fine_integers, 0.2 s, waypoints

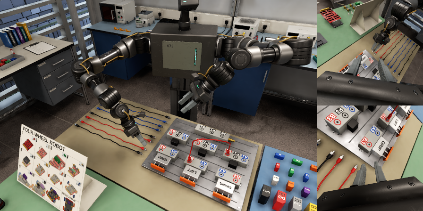R 532 -128 102, 11 55 -83, 80 45 40, 24. L 516 66 358, 23 -67 -70, -95 -32 0, 47. Base. Camera 1236 155 940, -75 -21 -62, -23 97 -4
53193,-12784,10243,-13209,-25344,-8383,2403,51605,6558,35810,20671,-14899,8643,4702,0,0,0

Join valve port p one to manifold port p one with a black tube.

52724,-15705,8943,-17455,-22071,-7410,2403,51879,54,34793,20351,-15213,8507,5402,2,0,4
